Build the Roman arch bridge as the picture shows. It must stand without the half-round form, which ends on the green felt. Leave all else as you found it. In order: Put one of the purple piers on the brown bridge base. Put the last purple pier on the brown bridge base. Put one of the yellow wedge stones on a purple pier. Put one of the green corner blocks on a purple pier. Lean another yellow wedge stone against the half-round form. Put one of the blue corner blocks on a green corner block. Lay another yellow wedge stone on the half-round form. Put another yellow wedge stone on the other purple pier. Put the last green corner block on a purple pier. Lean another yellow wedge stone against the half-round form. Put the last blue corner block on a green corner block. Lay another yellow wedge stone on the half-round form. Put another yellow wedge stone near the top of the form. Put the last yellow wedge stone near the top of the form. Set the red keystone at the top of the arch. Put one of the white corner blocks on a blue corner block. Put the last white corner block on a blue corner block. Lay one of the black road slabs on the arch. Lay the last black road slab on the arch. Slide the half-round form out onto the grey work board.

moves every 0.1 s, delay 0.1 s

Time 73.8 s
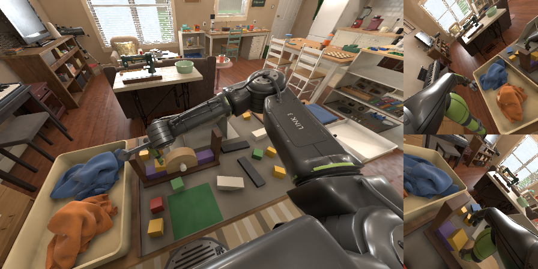C545 R454612333500600500433500574062t515508625i524585625m507585626r490540566l479539559e541543332 L381546258500600500535500406096t515512623i523394624m506394625r490460566l479461560e373557189 E480545

R510492492499471501500
R512495490499471501500
R513497490499471501500
R513499491499471501500
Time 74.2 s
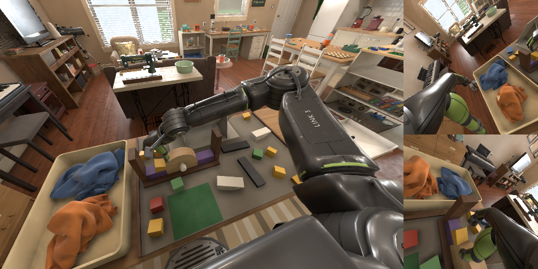C545 R458608328500600499406500533062t515508625i524585625m507585626r490540566l479539559e555541332 L380546258500600500535500406096t515512623i523394624m506394625r490460566l479461560e373557189 E480545

R513500491499470501500
R513501490499470500500
R513502490499470500500
R513503490499471500500
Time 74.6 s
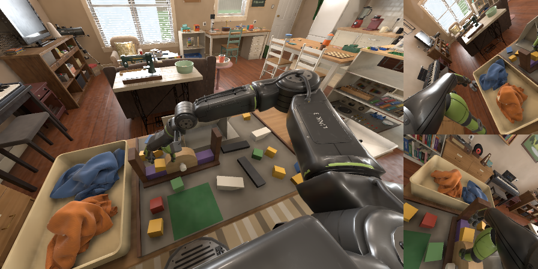C545 R463608325500600498400500494062t515508625i524585625m507585626r490540566l479539559e560543332 L380546258500600500535500406096t515512623i523394624m506394625r490460566l479461560e373557189 E480545

R513504489499471500500
R513506490499470500500e498515501
R512507491499470500500
R510508491499470499500
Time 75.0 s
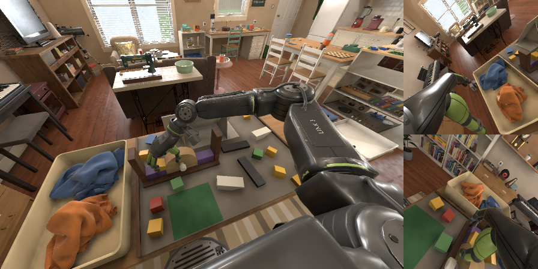C545 R468609321502600497412500452062t515508625i524585625m507585626r490540566l479539559e561551332 L380545258500600500535500406096t515512623i523394624m506394625r490460566l479461560e373556189 E480545

R509510492499470499500
R509513492499471499500
R508513494500471500500e479506501
R507514495500471500500
